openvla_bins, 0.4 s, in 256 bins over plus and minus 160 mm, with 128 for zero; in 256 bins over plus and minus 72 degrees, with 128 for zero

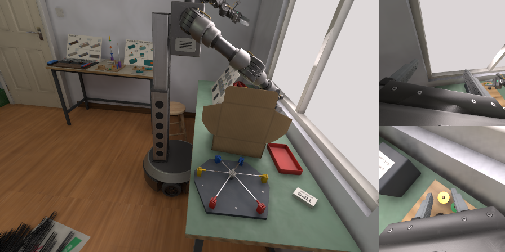R 571 -69 1313, 40 44 80, 70 42 -58, 45. L 454 -807 1488, 90 44 6, -27 65 -71, 110. Base. Camera 1395, 7 -85 -52

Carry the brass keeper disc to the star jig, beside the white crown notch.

127 139 135 128 128 128 104 128 128 128 128 128 128 255 128 128 128
